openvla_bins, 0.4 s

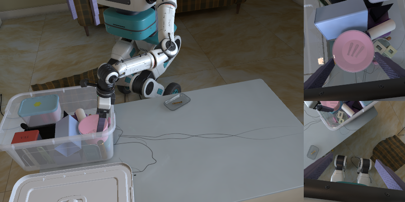R -297 -368 1149, 6 74 66, -84 -33 44, 128. L -228 93 1112, -25 75 61, -14 -65 74, 123. Camera 945, -6 -74 -67

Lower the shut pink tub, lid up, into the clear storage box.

128 128 128 128 128 128 255 128 131 131 128 128 128 225
